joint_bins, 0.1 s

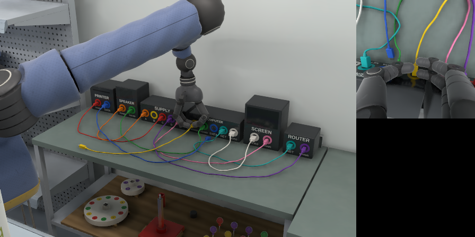R joints 109 23 -125 89 -68 15 48, 846 -169 39, 0 -11 -99, -27 96 -10, 3, tips 0 -14 159, 15 10 160, -15 13 160. Torso joints 674. Base. Camera -395 -1181 824, 68 60 -42, 65 -76 -2

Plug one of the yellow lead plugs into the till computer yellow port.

128 129 128 130 128 127 129 29 128 120 131 128 136 130 128 135 130 128 128 128 128
